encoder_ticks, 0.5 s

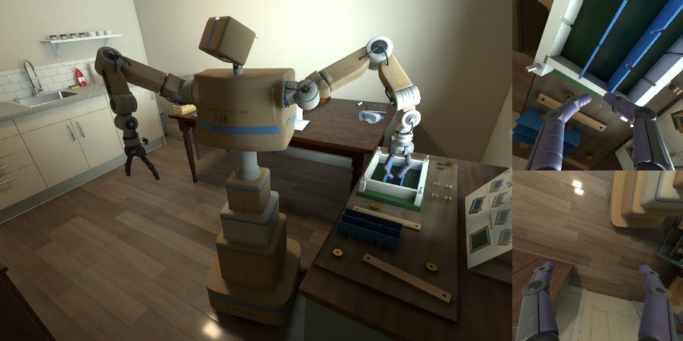R joints -38 136 19 129 -46 10 67, 296 -367 148, 0 0 -100, 0 100 0, 126, tips 0 -74 146, 0 74 147. L joints 39 130 -88 108 -39 18 8, 49 645 128, 6 0 -100, -35 94 -2, 18, tips 0 17 146, 0 -17 147. Torso joints 519. Base. Camera 1099 430 713, -82 -29 -49, -30 95 -6
1614,3599,2264,3519,1522,2157,2810,126,0,-74,146,0,74,147,2497,3526,1049,3276,1604,2253,2140,18,0,17,146,0,-17,147,519,0,0,2048

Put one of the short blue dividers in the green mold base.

1615,3597,2264,3520,1522,2157,2810,126,0,-74,146,0,74,147,2464,3358,1301,3343,1409,2126,2684,18,0,17,146,0,-17,147,519,0,0,2048
